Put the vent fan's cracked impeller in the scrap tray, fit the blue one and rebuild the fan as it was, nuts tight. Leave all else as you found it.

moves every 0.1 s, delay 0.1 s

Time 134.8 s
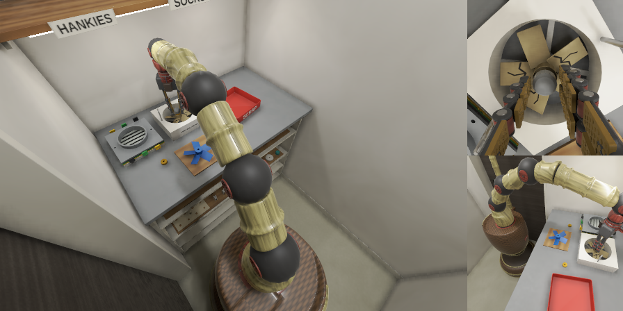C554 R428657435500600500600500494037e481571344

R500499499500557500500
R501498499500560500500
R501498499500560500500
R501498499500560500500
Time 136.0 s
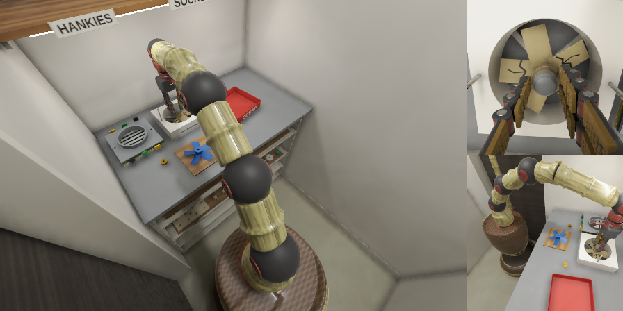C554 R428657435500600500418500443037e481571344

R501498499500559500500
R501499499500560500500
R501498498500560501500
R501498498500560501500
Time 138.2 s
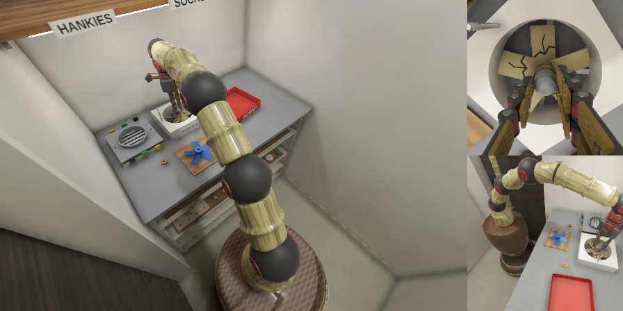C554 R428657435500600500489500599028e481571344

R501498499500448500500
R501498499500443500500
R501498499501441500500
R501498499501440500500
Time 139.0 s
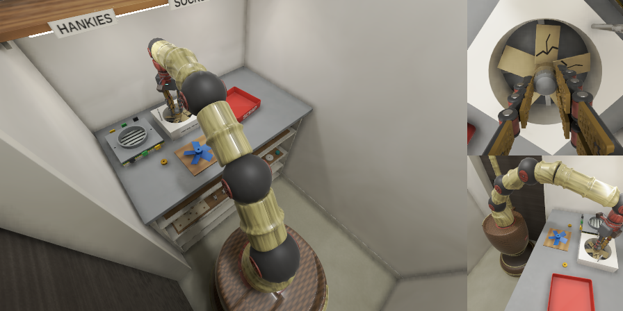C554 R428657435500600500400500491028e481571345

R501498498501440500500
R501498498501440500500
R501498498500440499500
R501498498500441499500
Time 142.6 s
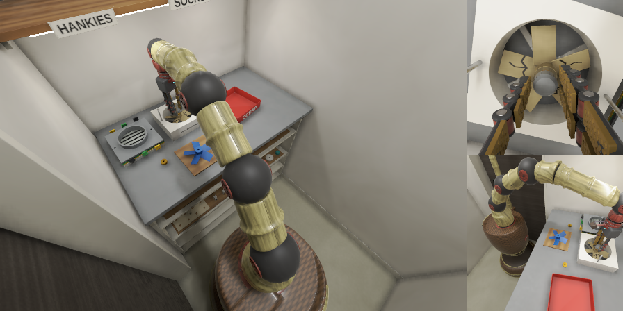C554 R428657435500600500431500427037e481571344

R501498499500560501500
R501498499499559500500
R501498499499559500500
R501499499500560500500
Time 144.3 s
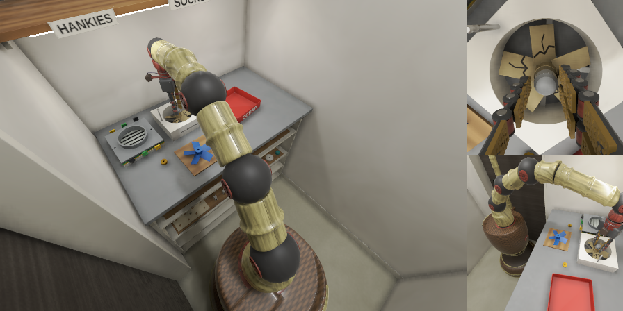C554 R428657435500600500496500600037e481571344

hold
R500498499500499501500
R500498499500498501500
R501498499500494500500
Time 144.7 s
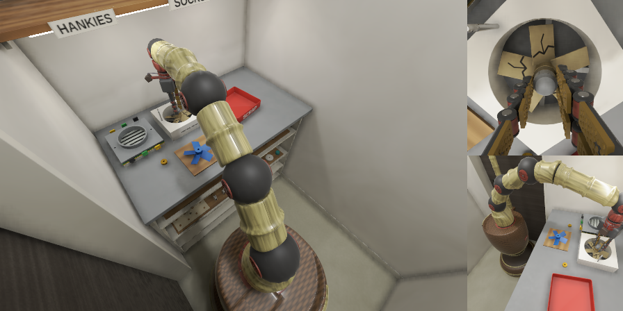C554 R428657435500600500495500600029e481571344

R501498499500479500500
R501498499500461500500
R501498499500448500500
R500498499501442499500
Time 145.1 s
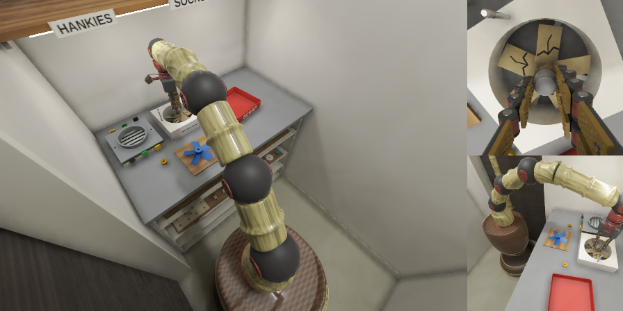C554 R429657435499600500459500591028e481571344

R500498499501440499500
R500498499500440500500
R501498499500441500500
R501498499500441500500
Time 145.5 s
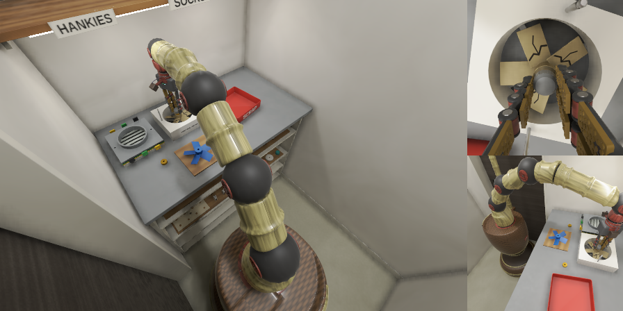C554 R428657435500600500405500532028e481571344

R501498498501440500500
R501498498501440499500
R501498498500440499500
R501498498500440499500
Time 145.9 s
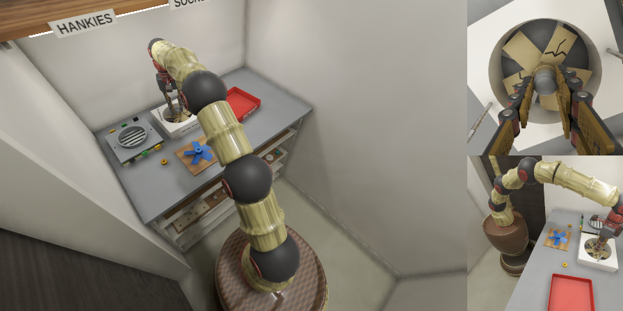C554 R428657435499600501412500452028e481571344

R501498498500440499500
R501498498500440499500
R501498498500440499500
R501498498501440500500
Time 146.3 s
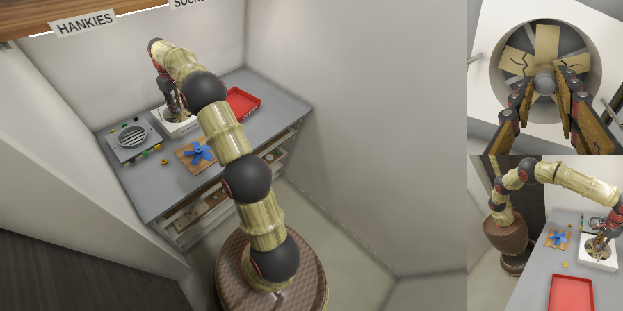C554 R428657435500600500467500406028e481571344

R501497498501441500500
R501497499501441499500
R501496499501440499500
R501496499501440499500
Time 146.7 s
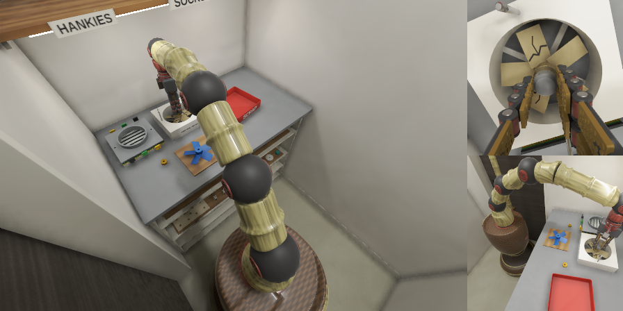C554 R428657435500600500556500417028e481571344

R501495499500440500500
R501495499500441500500
R501495499501444499500
R501494499501450499500
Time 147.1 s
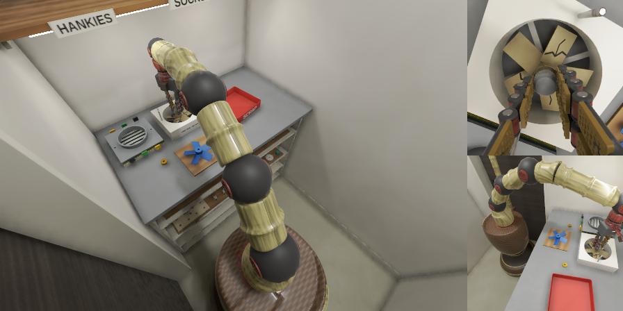C554 R428657435499600500599501484028e481571344

R501494499501468500500
R501499499500486500500
hold
hold
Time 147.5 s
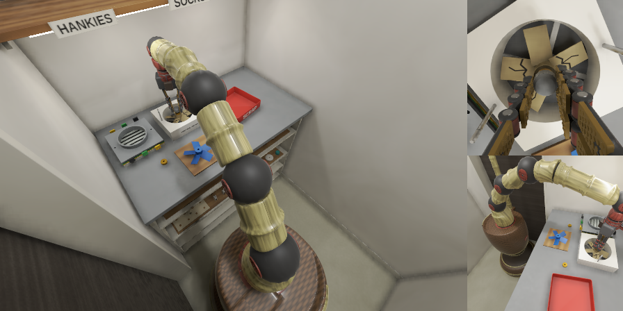C554 R428656435500600501597500523028e481571344

hold
R501489498
R502480498
R506474496500501500500
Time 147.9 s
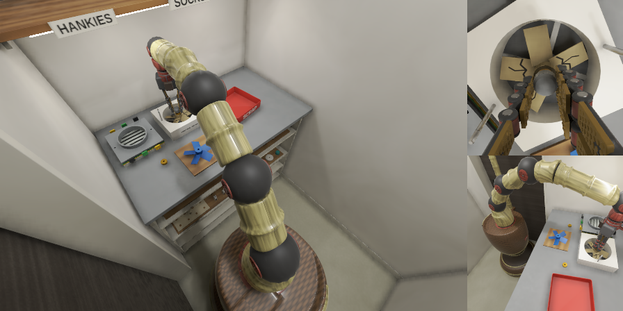C554 R428654435500600501597500522028e481570343

R513479493500502500500
R525490488500504500500
R535502483500506500500
R544510478499508500500
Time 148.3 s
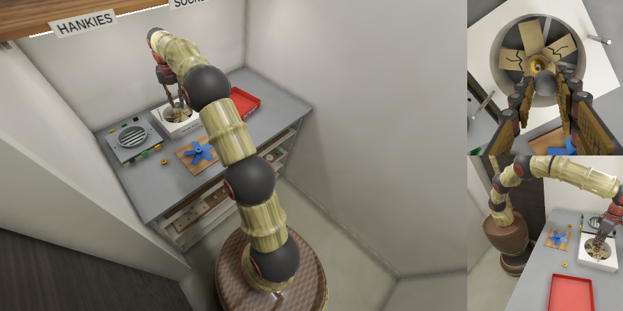C554 R435648432500600501598500519028e487562338

R548511477499508500500
R550512476500508500500
R549512476500508499500
R548514476500508499500
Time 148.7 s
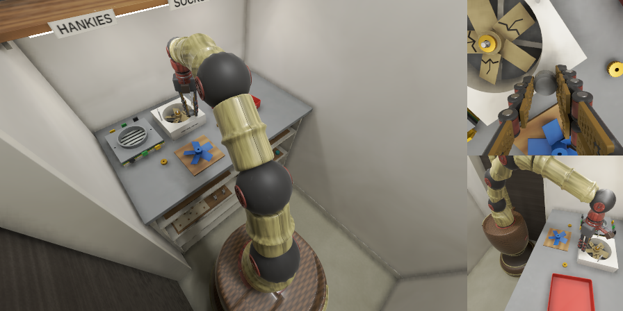C554 R454654423499600501600501508028e498552329

R548516477499508499500
R547520477499508500500
R545521478500508500500
R541520480500507499500
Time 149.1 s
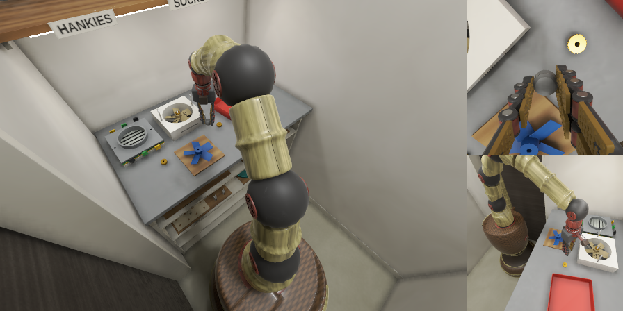C554 R470660415499600500600501498028e504548324

R536519483500506499500
R523518489500504499500
R512518493
R504514497
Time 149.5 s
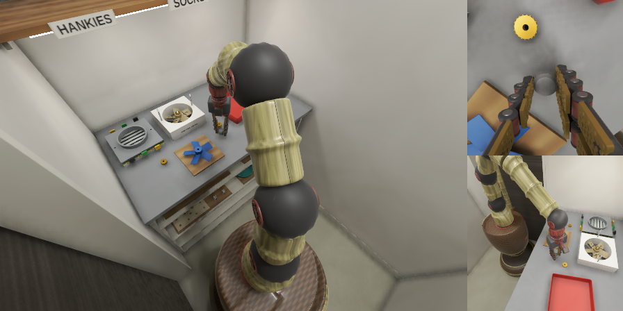C554 R484669409499600501599501489028e509546321

R501511498
R500504499
hold
hold
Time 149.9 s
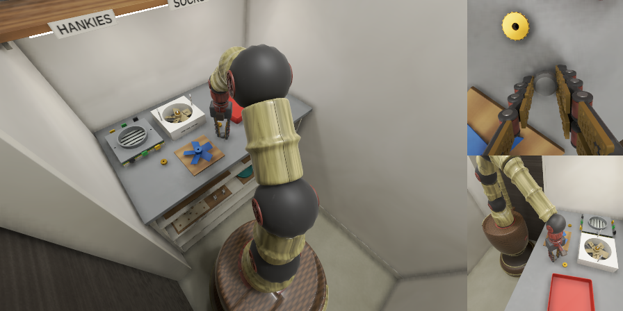C554 R485673408500600501599500489028e509547322

R500500499500500500514
hold
hold
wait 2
R500498499500500500500
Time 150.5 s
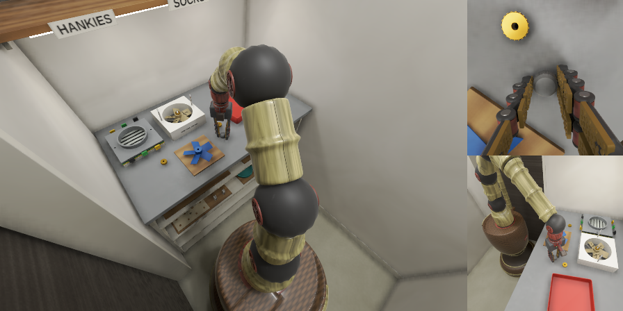C554 R485674408500600500599500489033e509547322

hold
hold
R500493499
R500484499
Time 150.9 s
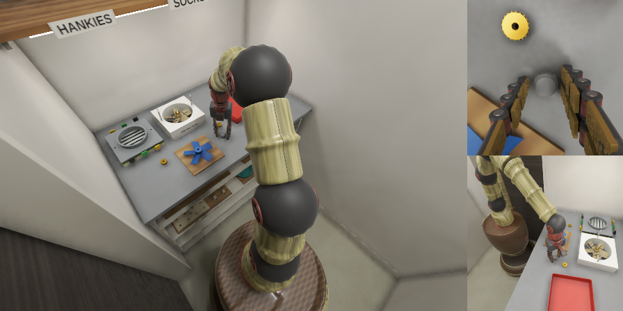C554 R485674408500600500599500489042e509547322

R495474501
R487470505
R474471511
R462475517
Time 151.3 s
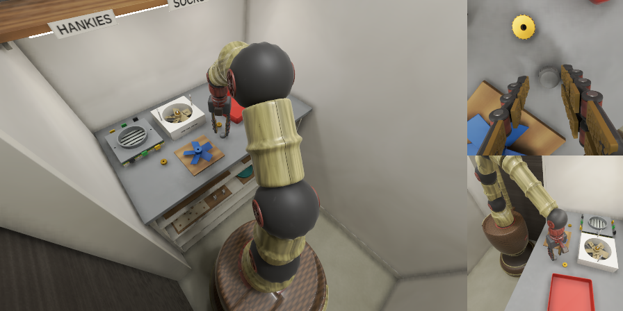C554 R483666409500600501599501489042e509545320

R453479520
R450482522
R450485522500501500500
R450488523
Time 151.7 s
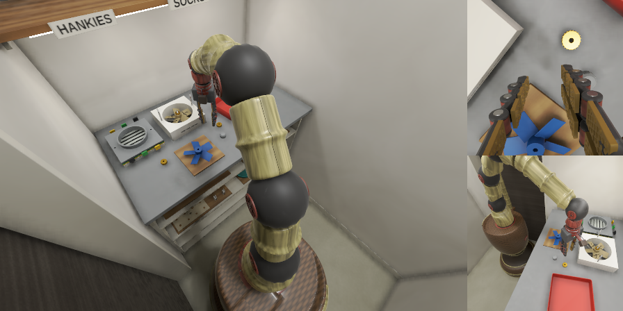C554 R464657419500600500599500489042e499551328

R449490523
R448491523
R450492522
R453492521
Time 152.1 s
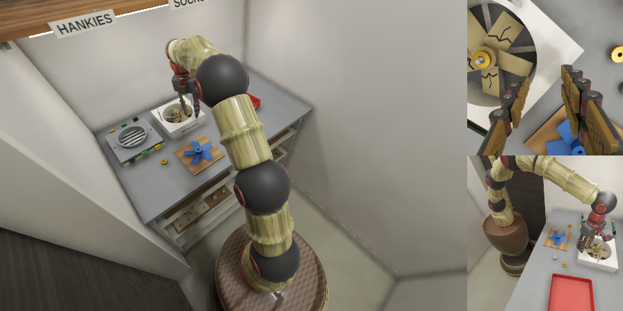C554 R443653428501600500599499488042e488561338

R461493517
R473495512
R485496506
R495497503
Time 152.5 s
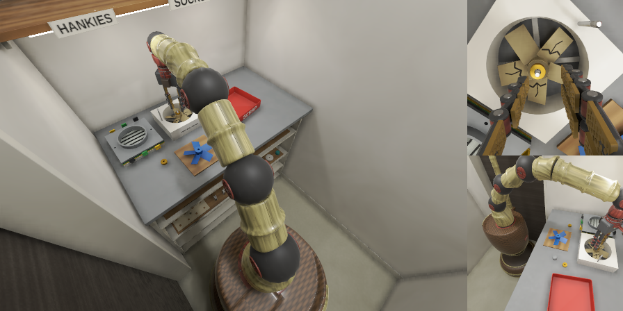C554 R429652435501600500599499488042e481570344

hold
R501499499
hold
hold
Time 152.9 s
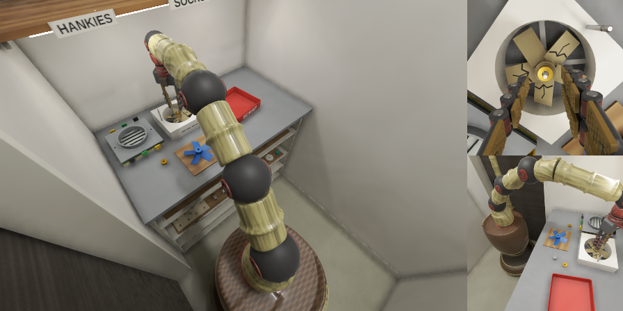C554 R428651435500600500599500488042e481570344

R501505499500500500494
R501511499
R501517499
R500518499
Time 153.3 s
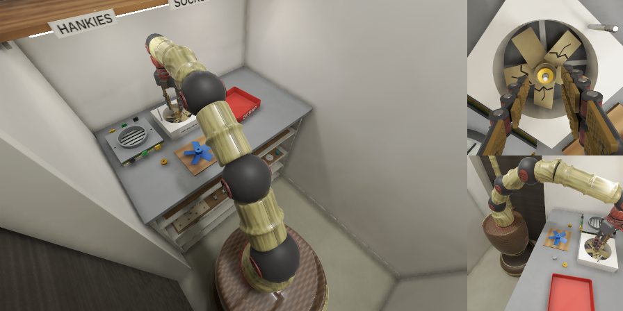C554 R428655436500600500599500488042e480571345

R501515499
R501510499
R501503499
hold
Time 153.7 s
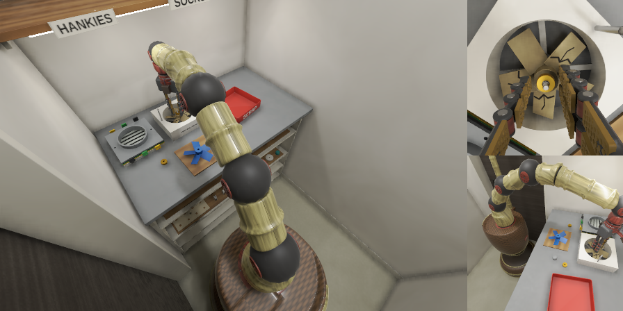C554 R428661435500600500599500488036e480572345

hold
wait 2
R500498499500500501480
hold
R501498499
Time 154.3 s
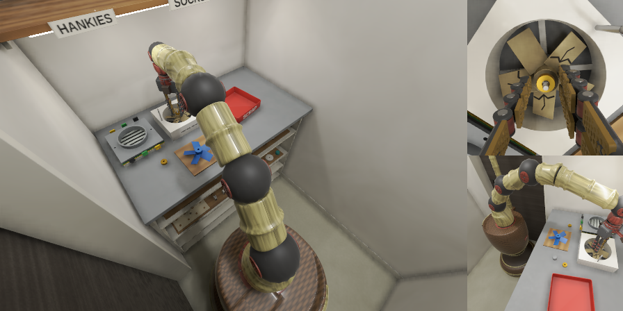C554 R428661435500600500599500488036e481572345

hold
hold
hold
hold
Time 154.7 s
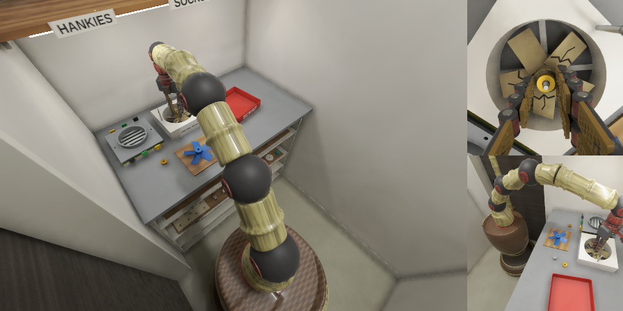C554 R428661435499600500599501488022e481572345

hold
hold
R501498499500500500491
R501493499
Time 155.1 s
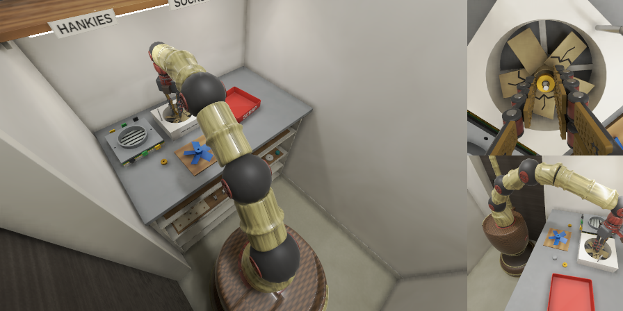C554 R428661435499600500599501488021e481572345

R501483499
R503474498
R508469496
R519476493
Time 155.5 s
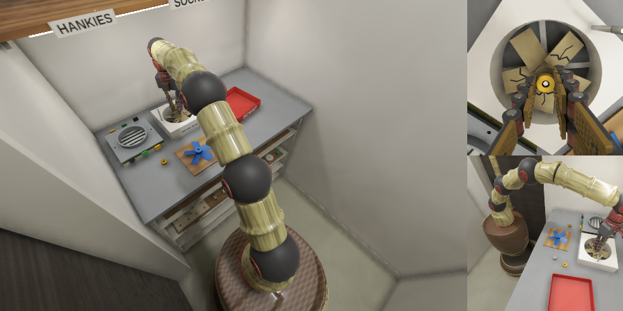C554 R429654435499600500599501488021e482569343

R533489489500501500500
R546502485
R553507483500502500500
R555508483
